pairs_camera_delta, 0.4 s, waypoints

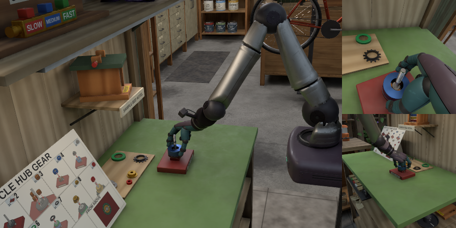R 18 129 1451, -31 92 25, -47 -38 80, 63, tips 15 7 124, 24 85 125, 6 86 125, -10 42 62, -21 39 57. Base. Camera 770, -7 -91 -40

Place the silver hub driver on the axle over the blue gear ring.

position x=-9 y=-60 z=-33 rotation rx=+0.1 ry=+0.1 rz=-0.2 grip=+1 thumb thumb_x=+0 thumb_y=+0 thumb_z=+0 index index_x=+0 index_y=-1 index_z=+0 middle middle_x=+0 middle_y=-1 middle_z=+0 ring ring_x=+0 ring_y=-1 ring_z=+3 little little_x=+0 little_y=+0 little_z=+2 | base forward=+0 left=+0 turn_left=+0.0
